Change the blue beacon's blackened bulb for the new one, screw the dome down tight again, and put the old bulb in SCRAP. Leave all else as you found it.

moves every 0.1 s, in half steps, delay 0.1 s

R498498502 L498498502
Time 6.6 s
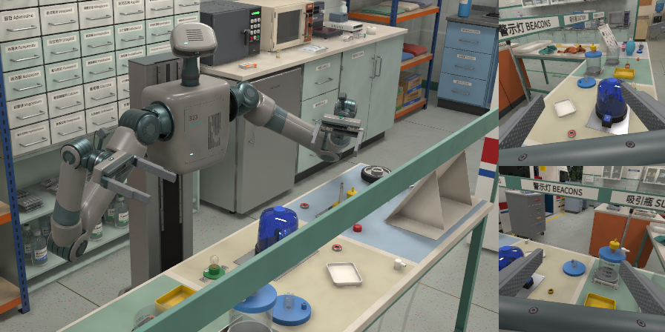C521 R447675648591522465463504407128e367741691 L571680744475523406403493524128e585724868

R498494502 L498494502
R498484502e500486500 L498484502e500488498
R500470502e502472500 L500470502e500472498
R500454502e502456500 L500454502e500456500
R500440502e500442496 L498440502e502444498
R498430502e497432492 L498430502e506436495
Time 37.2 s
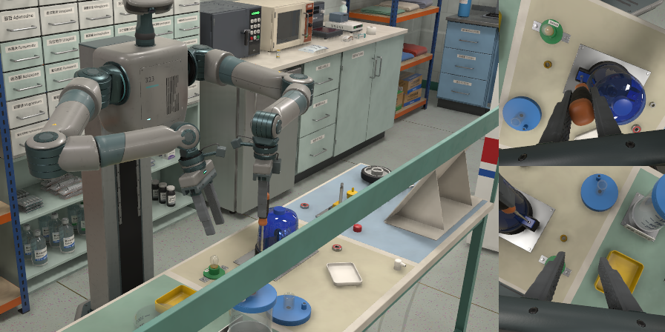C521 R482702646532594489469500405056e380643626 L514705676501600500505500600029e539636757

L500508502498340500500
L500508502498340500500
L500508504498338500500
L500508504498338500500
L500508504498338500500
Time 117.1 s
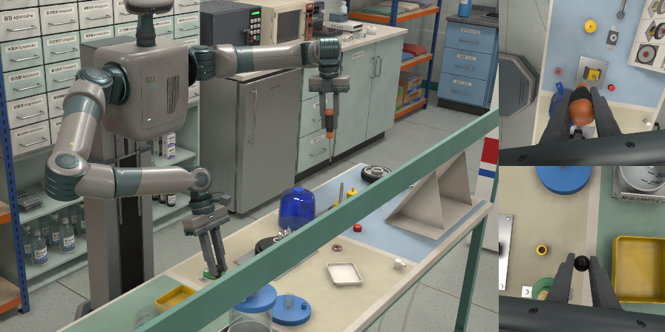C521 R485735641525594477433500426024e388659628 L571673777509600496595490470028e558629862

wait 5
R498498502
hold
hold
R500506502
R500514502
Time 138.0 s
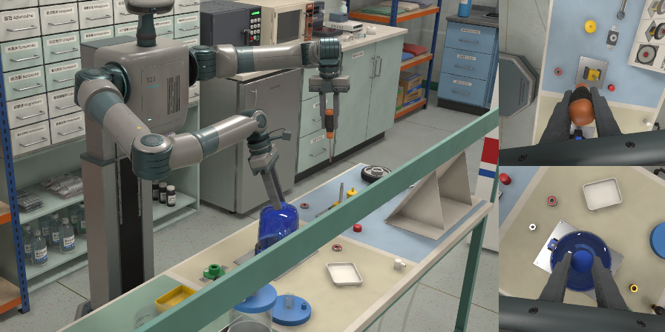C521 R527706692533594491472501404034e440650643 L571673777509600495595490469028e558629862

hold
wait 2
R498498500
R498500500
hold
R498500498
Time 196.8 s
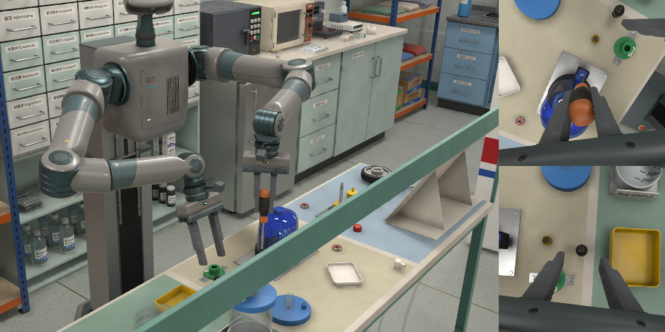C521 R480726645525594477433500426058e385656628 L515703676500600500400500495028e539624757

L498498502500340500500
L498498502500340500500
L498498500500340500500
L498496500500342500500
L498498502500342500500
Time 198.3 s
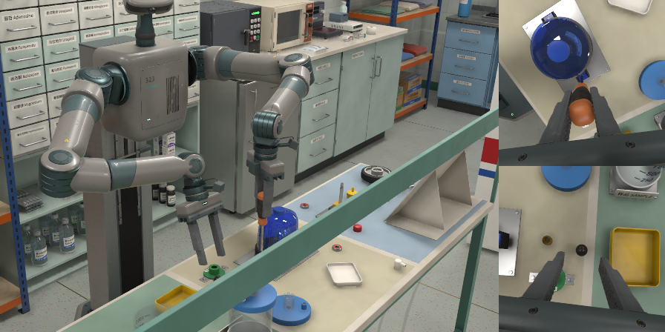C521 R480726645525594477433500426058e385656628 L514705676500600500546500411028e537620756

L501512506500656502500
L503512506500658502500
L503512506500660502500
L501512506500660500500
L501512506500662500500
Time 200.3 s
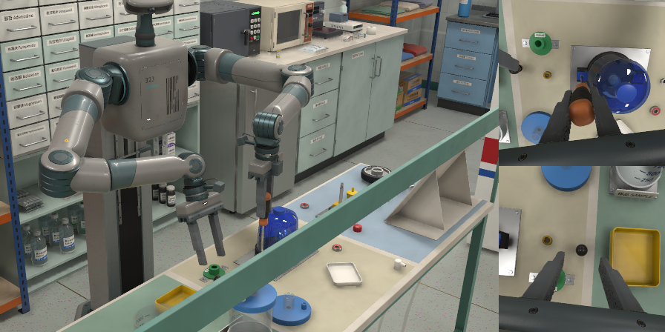C521 R480726645525594477433500426058e385656628 L515705676500600500555500584028e539629757

L500512504
hold
hold
hold
L500498504
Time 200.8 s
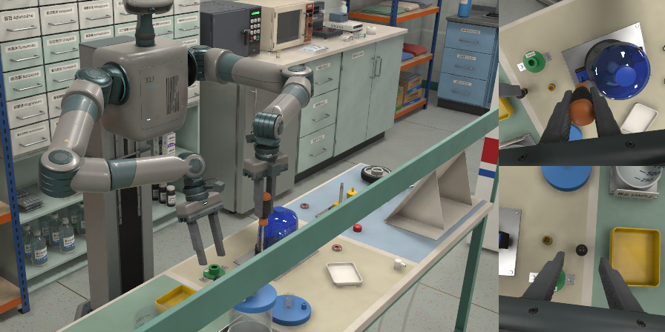C521 R480726645525594477433500426058e385656628 L515705676500600500577500564028e539629757

L500488504500492500500
L500484504500452500500
L500484504500406500500
L501488506500370500500
L501494506500352500500e498488498
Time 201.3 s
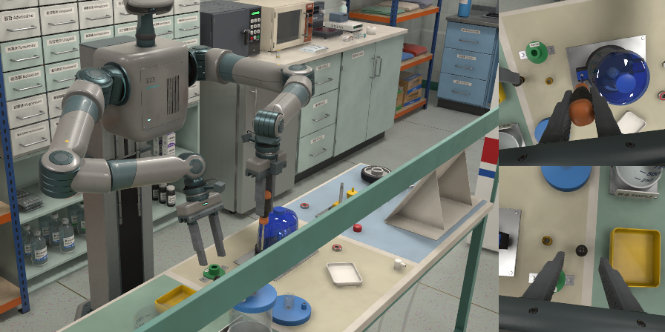C521 R480726645525594477433500426058e385656628 L515704676500600500556500583028e539628757

L501496506500346500500
L500498504500342500500
L498498504500342500500
L499498506500342500500
L499498506500342500500
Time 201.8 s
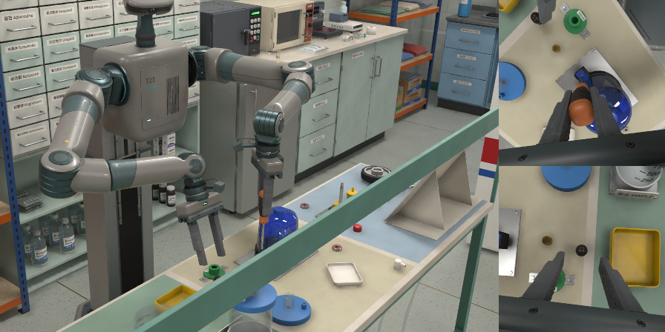C521 R480726645525594477433500426058e385656628 L515704676499600500457499590028e539626757

L499498506500340500500
L498498504500340500500
L498496504500340500500
L496496502502342500500
L496496502502342500500e491484491
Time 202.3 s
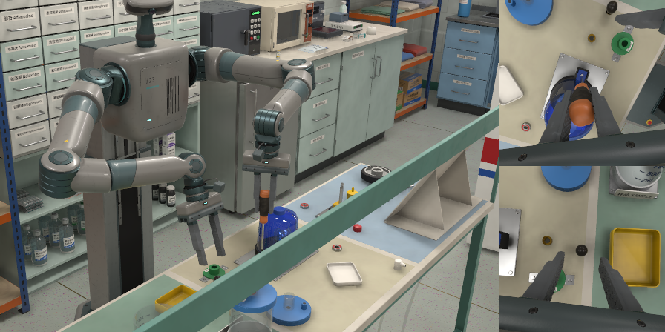C521 R480726645525594477433500426058e385656628 L515704676499600500400499506028e539624758

L496498502502342500500
L498498502500342498500
L496498502500340498500
L498498502500340498500
L498498502500340500500
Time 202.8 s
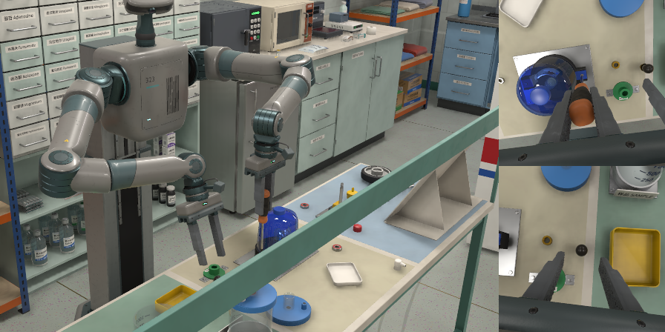C521 R480726645525594477433500426058e385656628 L514704676500600500446500416028e538620757

L498498500500342500500
L498498500500346500500
L500496502502362500500
L500498502500388500500
L500506502500426500500
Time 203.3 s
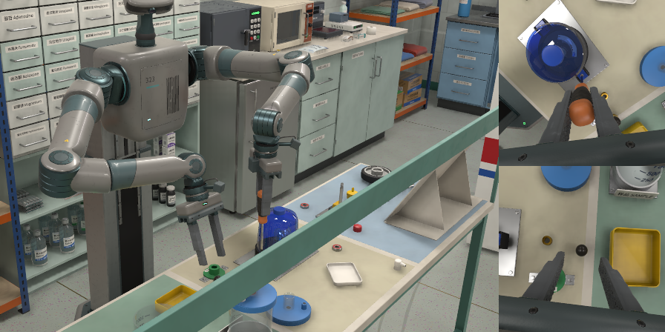C521 R480726645525594477433500426058e385656628 L514704676500600500543500410028e537617756

L500514502500464500500
L498518504500510500500
L498516504500548500500
L499512506500592500500
L501512506500624500500
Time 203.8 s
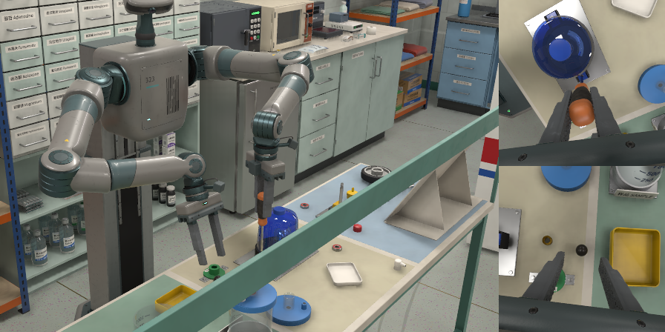C521 R480726645525594477433500426058e385656628 L514705676500600500551500414028e537618756

L501512506500646502500e504524502
L501512506500654502500
L501512506500658502500
L501512506500660500500
L501512506500662500500
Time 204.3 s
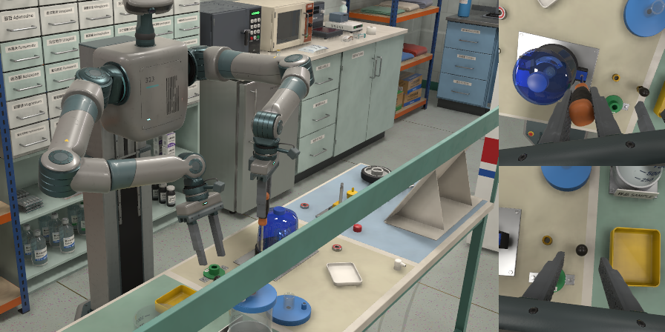C521 R480726645525594477433500426058e385656628 L514705676500600500460500409028e538620756

L503512506500662502500
L503512506500662502500
L503512506500660502500
L502512504500660500500
L502512504500660500500
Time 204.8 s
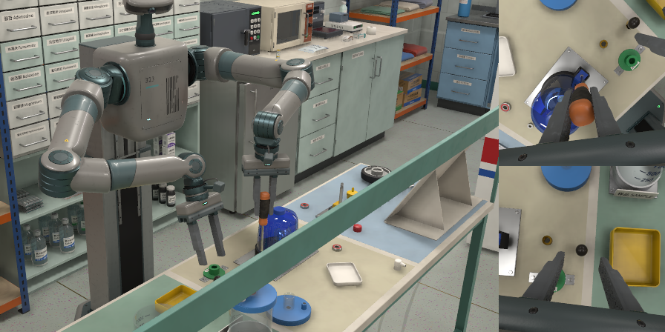C521 R480726645525594477433500426058e385656628 L515705676500600500400500491028e539624757

L502512504500662500500
L502512504500662500500
L502512504500662502500
L502512502500660500500e498516496
L500512502500660500500e498516496
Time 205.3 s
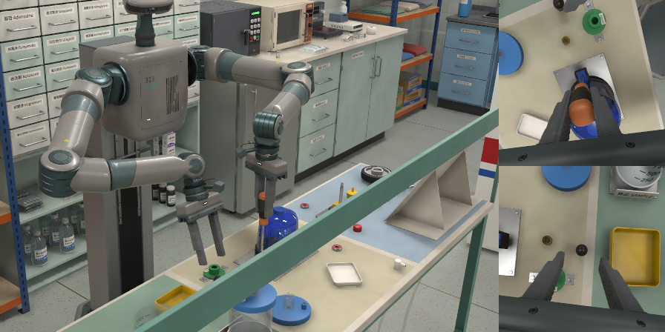C521 R480726645525594477433500426058e385656628 L515705676500600500445500583028e539626757

L500512502500660500500e498512498
L500512502500662500500
L500512502500662500500
L500512502500654500500
L500512502500614500500
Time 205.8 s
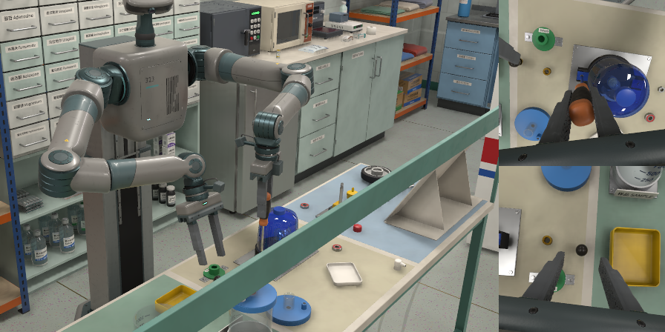C521 R480726645525594477433500426058e385656628 L515705676500600500546500589028e539627757

hold
hold
L500512504
hold
hold
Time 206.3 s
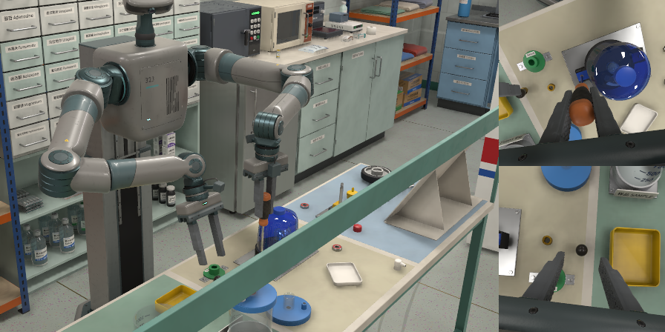C521 R480726645525594477433500426058e385656628 L515705675500600500576500565028e539628757

L500500504500502500500
L500488504500494500500
L500486504500454500500
L500486504500408500500
L501488506500370500500
L501492506500352500500
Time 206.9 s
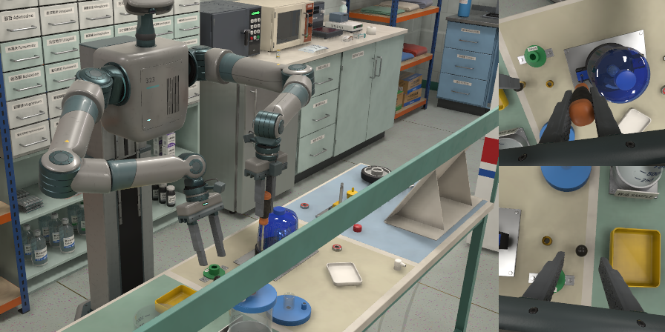C521 R480726645525594477433500426058e385656628 L515704675499600501563500578028e539627757

L501496506500344500500
L500498504500342500500e495486494
L498498504500342500500
L499498506500342500500
L499498506500342500500
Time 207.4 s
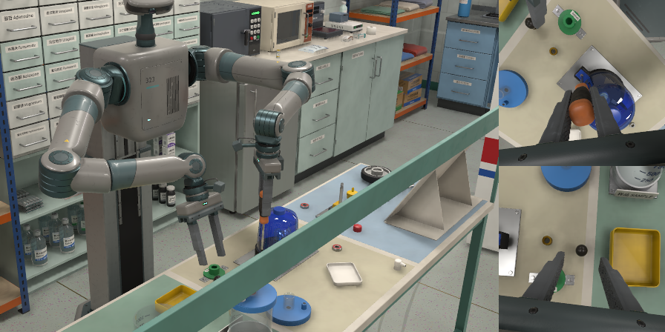C521 R480726645525594477433500426058e385656628 L515704676499600500467500594028e539625757

L499496506500340500500
L498496504500340500500
L498498504502340500500
L496498504502342500500
L496498502500342500500
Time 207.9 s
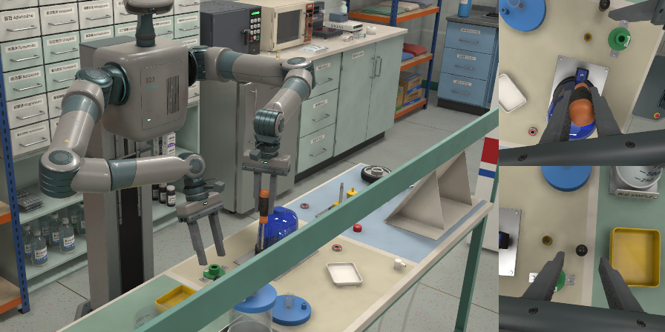C521 R480726645525594477433500426058e385656628 L515704676499600500401499516028e539622757

L496498502500342498500
L496498502500342498500
L498498502502340500500
L498496500500340500500e489482489
L498498500500340500500
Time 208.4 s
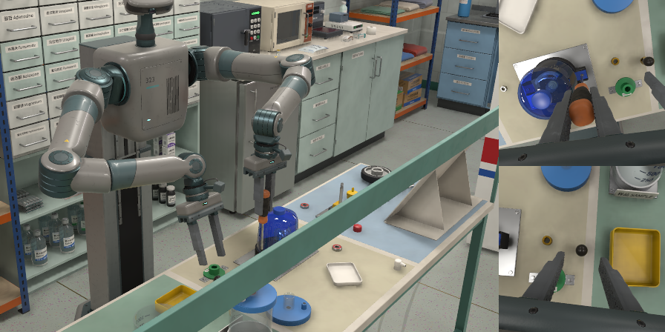C521 R480726645525594477433500426058e385656628 L514704676500600500438500422028e538620757

L498498502500342500500
L498496502500346500500
L500496502502364500500
L500498502502388500500
L500506502500426500500
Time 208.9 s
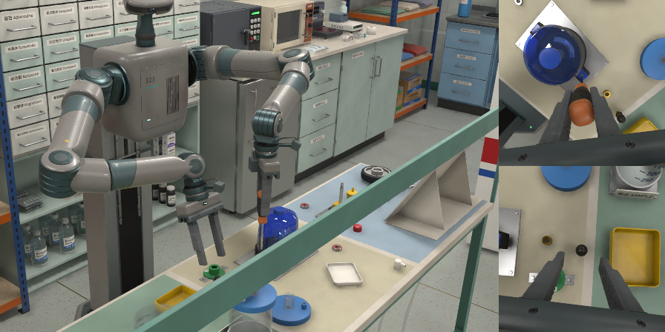C521 R480726645525594477433500426058e385656628 L514704676499600500536500407028e537616756

L498514502500462500500
L498518502500502500500
L500516504500536500500
L498512504500578500500
L499512506500616500500
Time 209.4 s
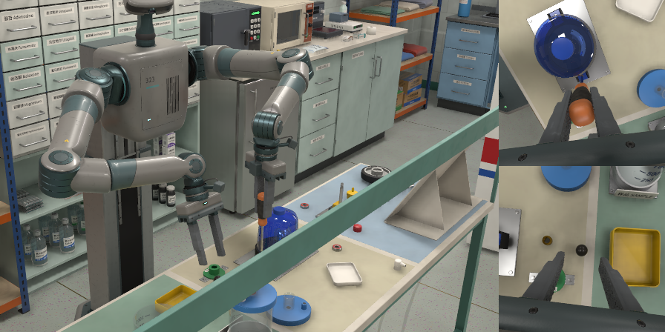C521 R480726645525594477433500426058e385656628 L514705676500600500558501418028e536616755

L501512506500642500500
L501512506500654502500
L503512506500658502500
L503514506498660502500
L503512506498662502500e506524503
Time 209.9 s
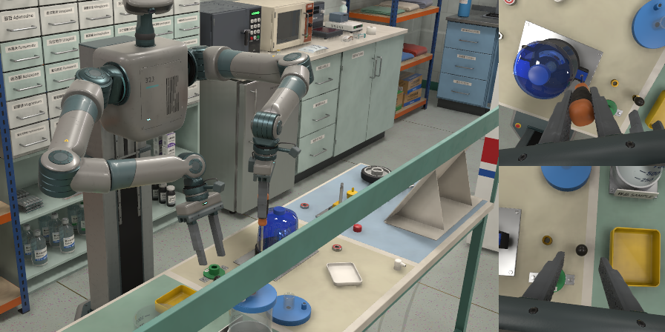C521 R480726645525594477433500426058e385656628 L514705676500600501475501403028e537619756

L501512506498662500500
L501512506498662500500
L500512504500662500500
L502512504500662500500
L502512504500662500500
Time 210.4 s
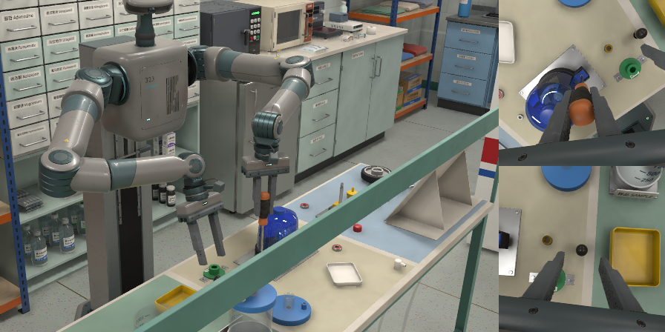C521 R480726645525594477433500426058e385656628 L515705676500600500403500474028e538622757

L502512504500664500500
L502512504500664500500
L502512502500664500500
L500512502500666500500
L500512502500652500500
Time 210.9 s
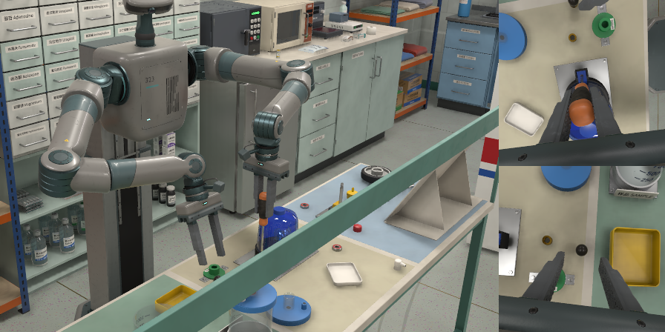C521 R480726645525594477433500426058e385656628 L515705676500600500429500571028e539625757

L500512502500610500500
L500512504500566500500
hold
hold
hold
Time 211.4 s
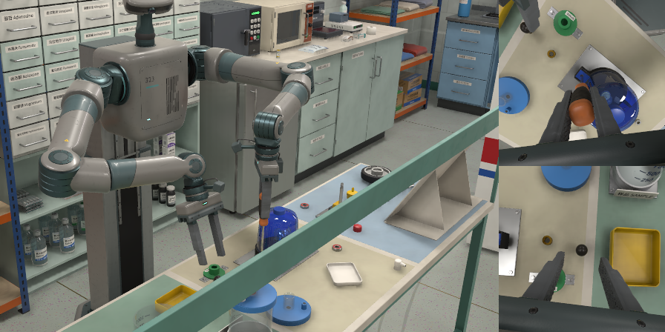C521 R480726645525594477433500426058e385656628 L515705676500600500486500599028e539627757

hold
R504510500500500500495 L500512504500504500500
R508524495 L500512504500498500500
R513544491500500498495 L500506504
R519560486 L500500504500498500500
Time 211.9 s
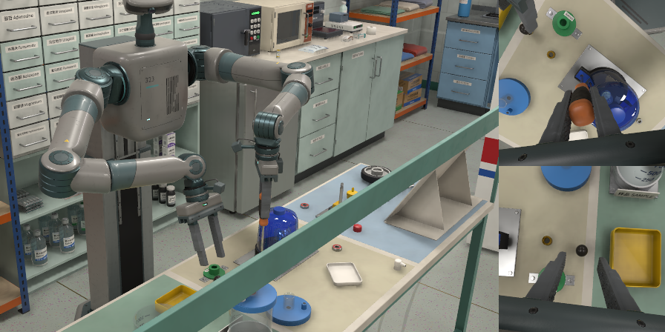C521 R481728645525594477433500426053e386657628 L515705676500600500487500599028e539627757

R521568486500498498495 L500488504
R519566486 L500476504
R515554491 L500468504
R509538493e513514505 L498468504
hold
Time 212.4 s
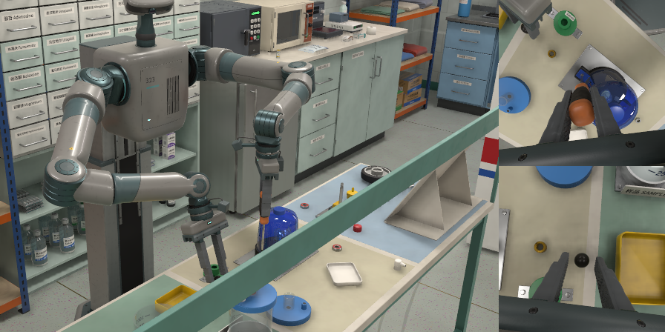C521 R484740641526594478433501426044e387663629 L515703676500600500486500599028e539625757

hold
hold
hold
hold
R500498502498500500495
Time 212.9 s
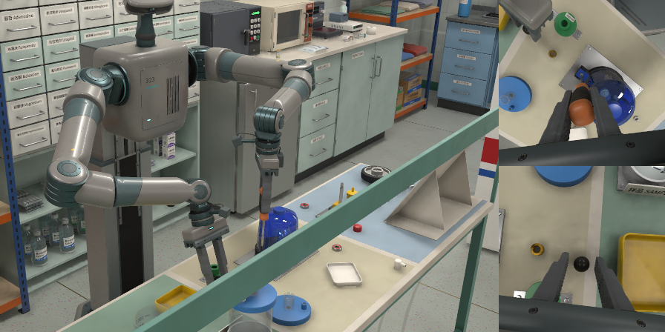C521 R485743641526594478433501425044e388663630 L515701676500600500486500599028e539624757

hold
R500498504500500500495
hold
R498498502500500500495
R498498502
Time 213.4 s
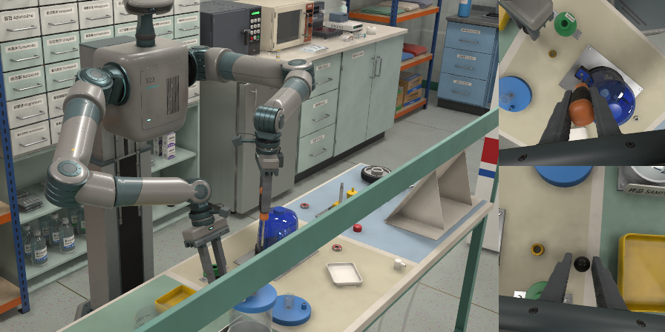C521 R485743641526594477433501425028e388663630 L515701676500600500486500599028e539624757

R498498502500500500495
hold
R500498502500500500495
hold
R500496502500500500495 L498496504
R500490502 L489496507498502500500e500498500
R498480502 L477496514496504502500e505494506
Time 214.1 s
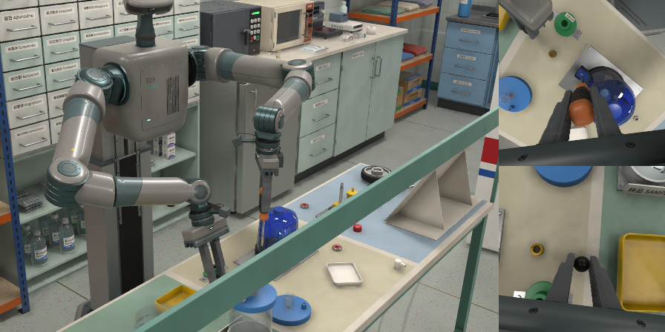C521 R485743641526594477433500425025e388663630 L515701676500600500486500599028e539624757

R496458500 L463494532492510505500
R491436495498502500500 L453494553489514507500
R478422476498508500500 L449494579485520507500
R462420457500514500500 L457492604483522510500
R441438431500520500500 L475492623481524510500
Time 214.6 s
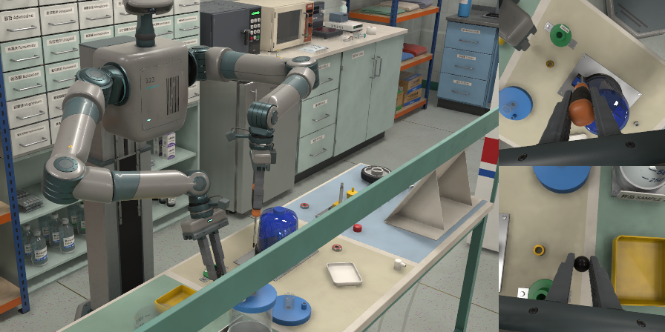C521 R484735640526594477433500426025e387660628 L509701682497600495493505600028e544623764

R426460412500524500500 L494494633481524510500
R419484405500526500500e423472497 L516496635481524510500
R421500409500524502500 L538496633481524508500
R437508425500520500500 L560496625481524508500
R455510448498514500500 L577498615480524506500e541526685
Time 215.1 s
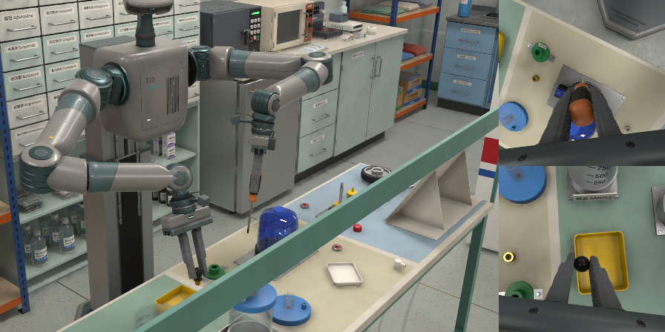C521 R470728624522594474422501437025e372653627 L508700706490598482508519598028e558625791

R473508470498510500500 L592500602478524506500e527530680
L605500589478524504500e513528667
L617500572478524504500e504530652
L626502557476524502500e496530631
L622502543478522502500
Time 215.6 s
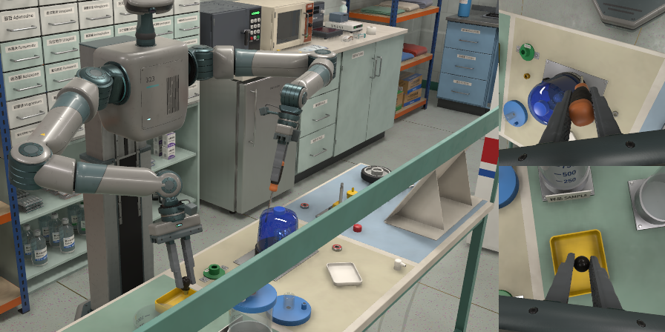C521 R465729617520594472418500443025e367652628 L527700725482594471523533592028e565631825

L611502532480520500500
L589500524484514499500
L564498514488510499500
R498498502 L535500511492506499500
L516498505
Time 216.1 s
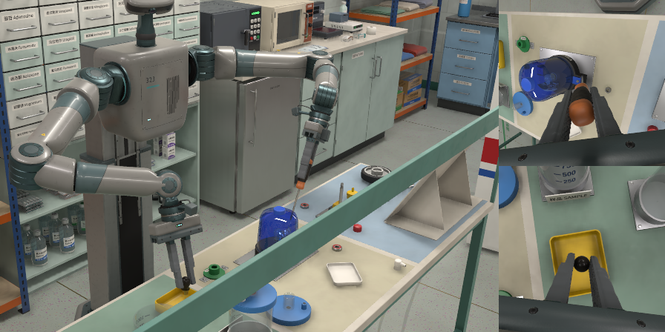C521 R465729617520594472418500443025e367652628 L547700730476589462533545583028e563635841

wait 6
R498498500 L498498500
hold
hold
hold
R498508502
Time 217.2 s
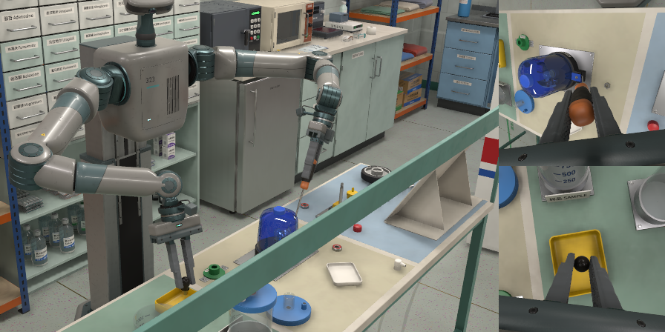C521 R464729617520594472418500443025e367652628 L549700731476589461534546582028e563636842

R498518502
R498538502
R498552502502498500500
R498556502
R498550502
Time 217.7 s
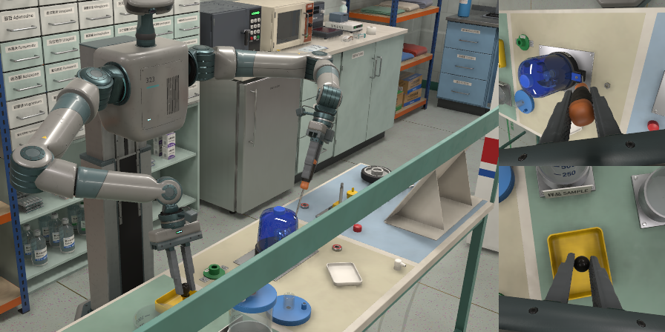C521 R464735617520594472418500442025e368654628 L549700731476589461534546582028e563636842

R498536502
R498524502 L498498502
hold
hold
hold
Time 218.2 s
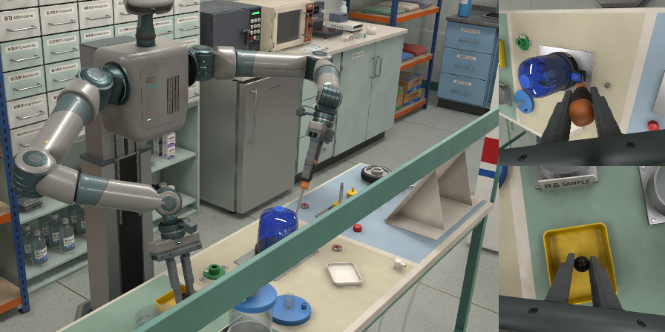C521 R464742617520594473419501442025e368658629 L549700731476589461534546582028e563636842

R498500502500500500519
hold
hold
hold
R500496502
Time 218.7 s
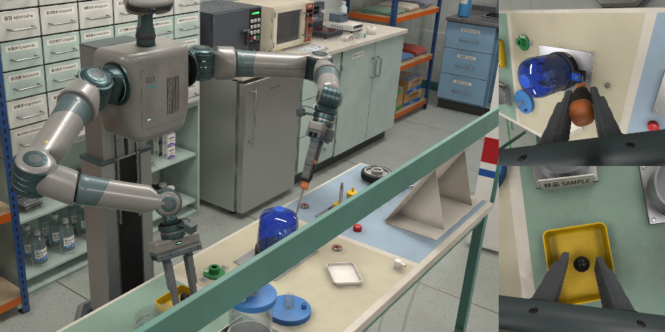C521 R464742617520594473419501442044e368658629 L549700731476589461534546582028e563636842

R498490502
R496484504
R493468509
R491452513
R492430521500502500500e495470494
R497412528504504500500e497462492 L498498502
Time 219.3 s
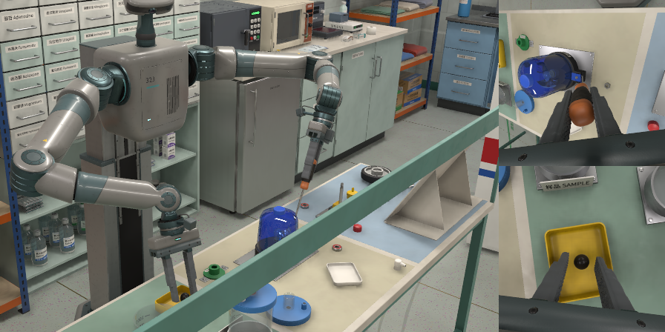C521 R464738618520594473419501442044e367656629 L549700731476589461534546582028e563636842

R512396543508508497500
R529388558516512497500
R553392577522518496500
R573402594530522495500
R589424610536528495500e598492493
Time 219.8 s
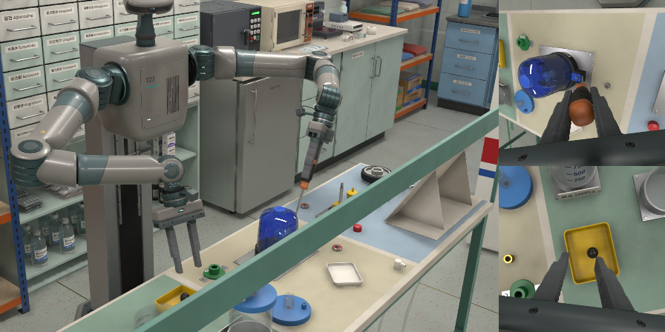C521 R467720626521595478415506447044e369650627 L549700731476589461534546582028e563636842

R598442624540532494500e610500498
R603458633544534494500e619508505
R607466637544534496500e622516511
R607468639546536498500e622516517
R607468639546536500500e627518524
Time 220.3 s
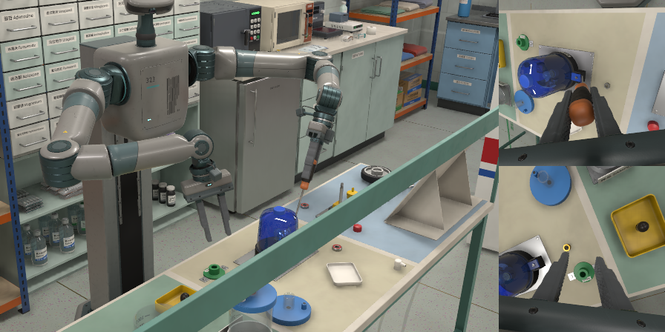C521 R486708649522597498407521469044e390650626 L549701731476589461534546582028e563636842

R607466639546536502500
R605464639547536506500
R605462639547534508500
R605460639547534510500
R605464639547534512500
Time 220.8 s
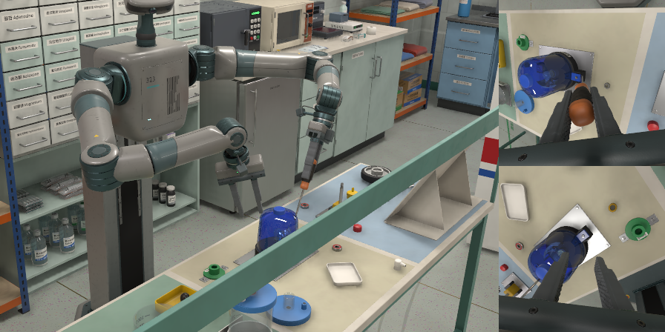C521 R508702675523595523403524500044e413653632 L549701731476589461534546582028e563636842

R605468639547534514500
R605472639548534516500
R605474637548534518500
R598478630544532518500
R587480616540528518500
